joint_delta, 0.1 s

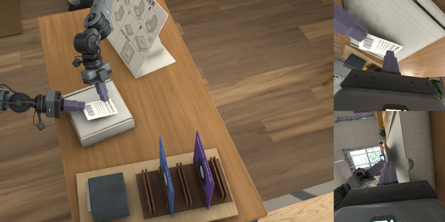R joints 21 44 -115 85 69 4 -42, 324 -171 78, 82 54 -20, -14 -15 -98, 0. L joints 22 11 -71 92 -16 -65 76, 380 -106 92, 39 -26 -88, 27 95 -16, 0. Torso joints 630. Base. Camera 995 -760 1181, -29 52 -80, 87 49 1

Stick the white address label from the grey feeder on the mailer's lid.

R490490506475502506512500 L510487484452521533492500
